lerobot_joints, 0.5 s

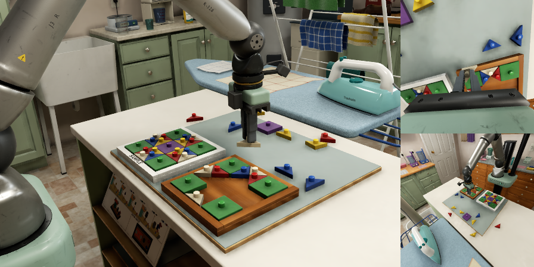R joints -1 34 -5 96 4 49 5, 582 -30 94, 0 0 -100, -19 -98 0, 12. Torso joints 540. Base. Camera 35 -686 473, 49 78 -40, 83 -56 -7
{"j1.pos": -0.8, "j2.pos": 34.3, "j3.pos": -5.5, "j4.pos": 96.5, "j5.pos": 4.3, "j6.pos": 49.3, "j7.pos": 4.6, "grip.pos": 11, "t1.pos": 540.2, "forward.pos": 0.0, "left.pos": 0.0, "turn_left.pos": 0.0}

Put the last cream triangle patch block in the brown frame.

{"j1.pos": 11.4, "j2.pos": 28.3, "j3.pos": -0.9, "j4.pos": 107.2, "j5.pos": 0.9, "j6.pos": 44.4, "j7.pos": -23.6, "grip.pos": 0, "t1.pos": 540.2, "forward.pos": -0.1, "left.pos": -0.3, "turn_left.pos": 0.0}
